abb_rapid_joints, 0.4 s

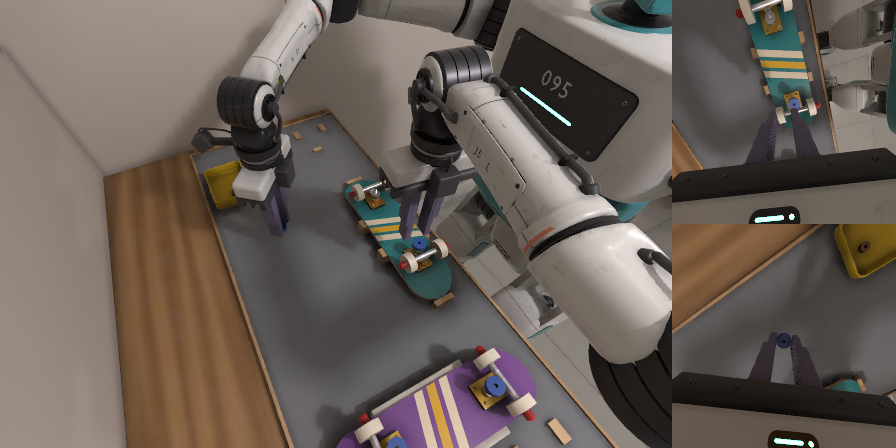R joints 103 20 -108 73 -74 81 -96, 545 -113 85, -1 0 -100, -55 -83 1, 24. L joints 98 19 -84 113 100 -95 4, 337 25 143, 0 1 -100, -100 3 0, 23. Torso joints 305. Base. Camera 564 297 588, -19 -58 -79, -94 34 -2
T_ROB_R: MoveAbsJ [102.5,19.8,-108.0,73.2,-74.2,81.0,-96.2], vmax, fine, tool0;
T_ROB_R: g_MoveTo 23.7;
T_ROB_L: MoveAbsJ [97.6,18.9,-83.7,113.5,100.4,-95.5,3.6], vmax, fine, tool0;
T_ROB_L: g_MoveTo 23.3;
Set_torso [304.7];
Set_base [0.0,0.0,0.0];

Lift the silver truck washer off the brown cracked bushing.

T_ROB_R: MoveAbsJ [97.4,16.4,-109.4,65.9,-76.2,77.5,-94.6], vmax, fine, tool0;
T_ROB_R: g_MoveTo 0.3;
T_ROB_L: MoveAbsJ [98.4,2.0,-85.5,100.1,99.0,-92.9,10.7], vmax, fine, tool0;
